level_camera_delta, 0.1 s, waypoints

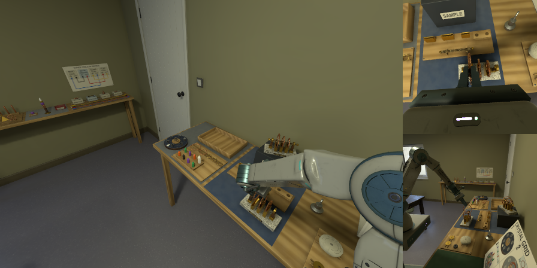R 252 562 447, 44 79 42, 67 2 -75, 6. Base. Camera 728, 0 53 85, 100 0 0

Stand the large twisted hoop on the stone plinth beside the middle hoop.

R505520500499499499494 B500500500
